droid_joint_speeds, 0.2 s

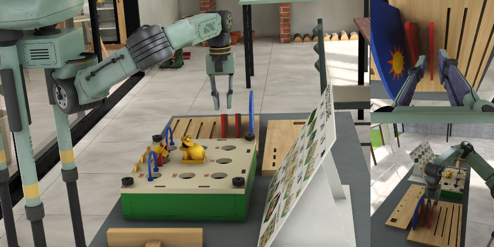R joints 40 114 -80 113 -64 89 162, 623 156 120, 0 0 -100, -100 -6 0, 24. Torso joints 563. Base. Camera 876 -1640 611, -20 94 -29, 98 18 -7

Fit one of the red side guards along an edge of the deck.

[-0.02, -0.09, -0.19, 0.12, -0.16, -0.16, 0.05, 0.80, 0.000, 0.000, 0.000, 0.00]
